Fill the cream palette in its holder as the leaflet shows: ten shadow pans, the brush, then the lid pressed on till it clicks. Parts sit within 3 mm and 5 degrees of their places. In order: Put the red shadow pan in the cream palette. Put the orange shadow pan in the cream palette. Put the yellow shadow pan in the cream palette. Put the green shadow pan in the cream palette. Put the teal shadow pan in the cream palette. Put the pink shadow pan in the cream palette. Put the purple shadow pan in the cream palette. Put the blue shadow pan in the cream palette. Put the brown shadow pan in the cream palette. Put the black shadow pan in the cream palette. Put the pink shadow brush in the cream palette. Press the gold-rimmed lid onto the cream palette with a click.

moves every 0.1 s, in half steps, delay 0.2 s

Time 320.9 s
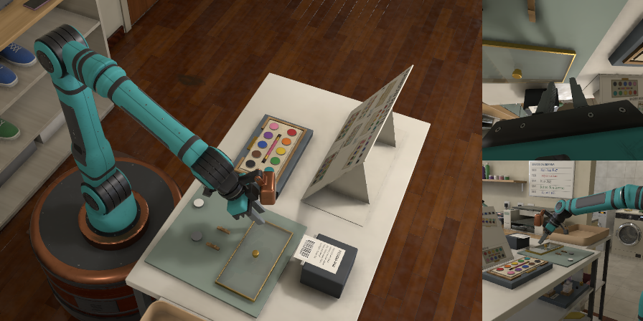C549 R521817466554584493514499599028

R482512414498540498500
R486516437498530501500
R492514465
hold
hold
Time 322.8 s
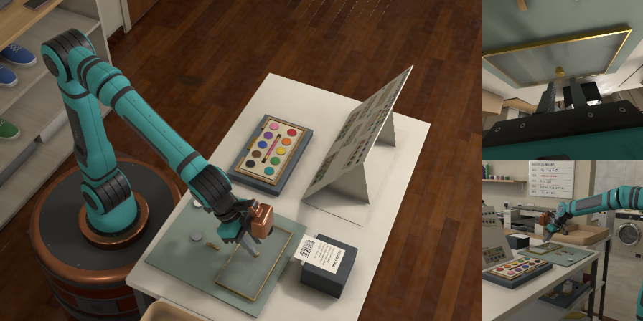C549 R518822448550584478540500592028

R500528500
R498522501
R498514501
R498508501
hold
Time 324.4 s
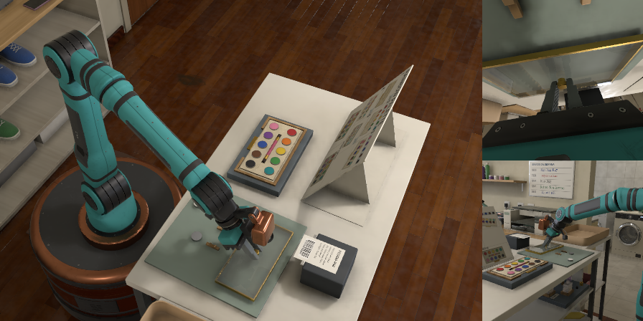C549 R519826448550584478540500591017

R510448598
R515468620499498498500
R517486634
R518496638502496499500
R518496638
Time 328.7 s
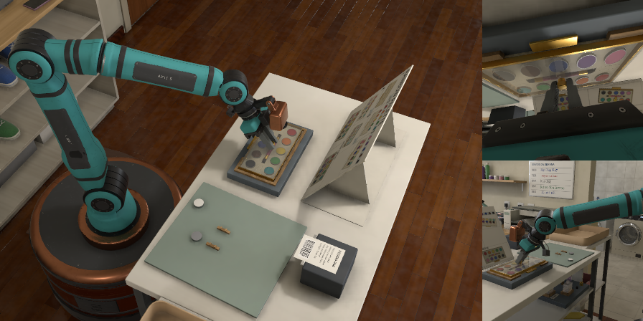C549 R532822542552583481535500594017

R496490501
hold
R498494501
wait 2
R496500501
R496506501
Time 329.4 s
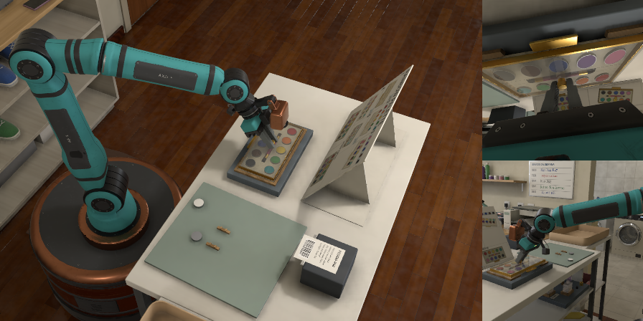C549 R532821542552584481535500594017

hold
R498500501
hold
hold
R498500501500500500533
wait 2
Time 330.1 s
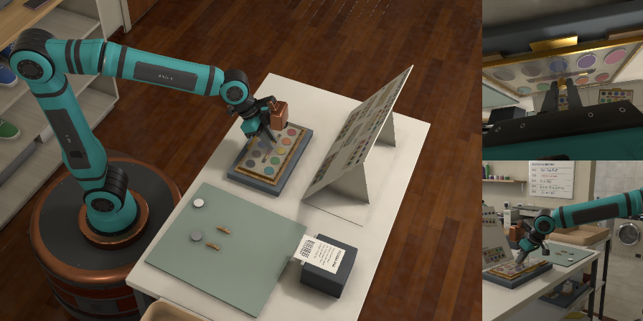C549 R532822542552583481535500594017

hold
R498490501
R498476501
R494452502
R487430505
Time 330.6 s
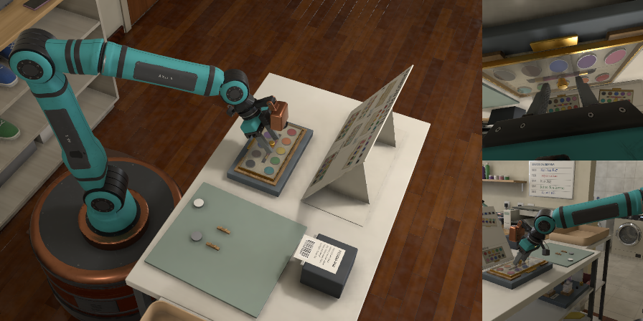C549 R532821542552583481535500594050

R468416512
R448412520
R430418524
R424428526
R434442523
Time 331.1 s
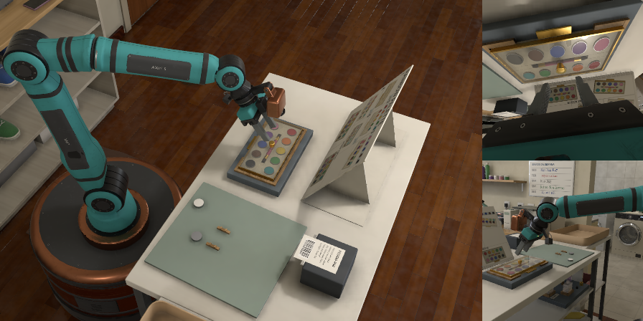C549 R526807544552583481535500594050

R449458519
R468474512
R483486506
hold
R497498503
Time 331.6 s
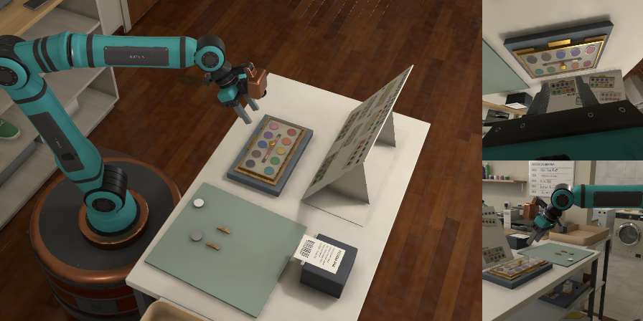C549 R515797548552583481535500594050

hold
hold
hold
hold
hold
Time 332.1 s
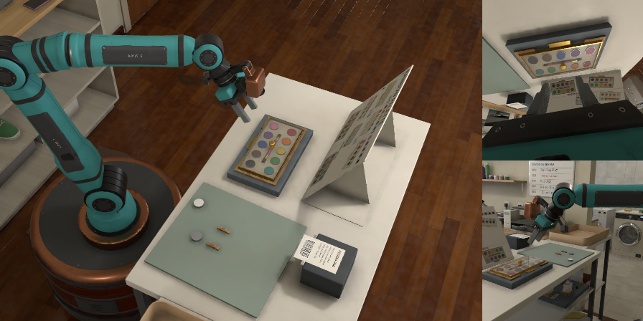C549 R515796548552583481535500594050

hold
hold
hold
hold
hold
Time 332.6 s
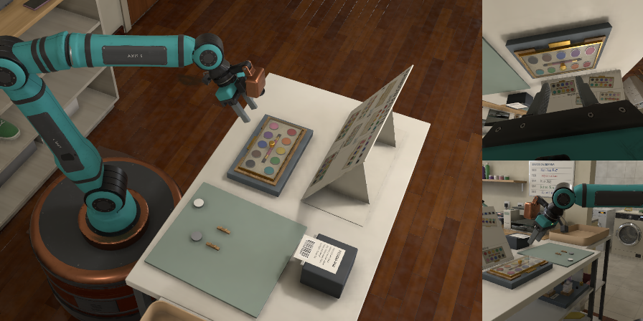C549 R515796548552583481535500594050

done
